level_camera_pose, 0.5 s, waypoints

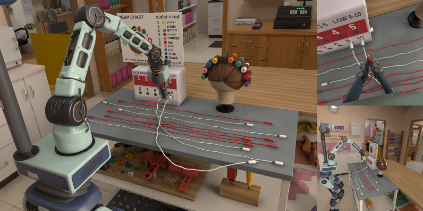R -12 589 1356, 15 94 30, 89 0 -45, 12. Base. Camera 702, -3 43 90, 100 8 0
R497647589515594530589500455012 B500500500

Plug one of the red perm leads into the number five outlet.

R489648589515594531589500455006
